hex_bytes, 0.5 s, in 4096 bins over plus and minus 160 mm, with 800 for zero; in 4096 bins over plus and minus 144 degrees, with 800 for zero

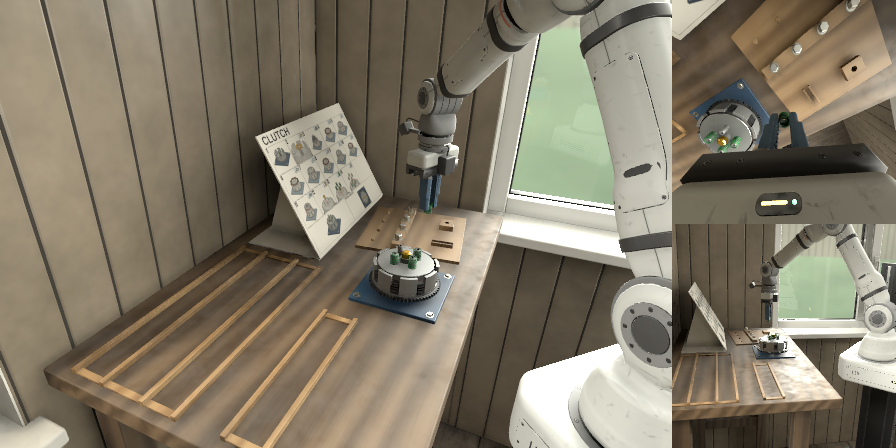R 202 373 876, 0 100 1, 77 -1 64, 15. Base. Camera 507, 0 44 90, 100 -1 0

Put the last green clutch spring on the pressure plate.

66C2F06F48028008B2FFF800800800
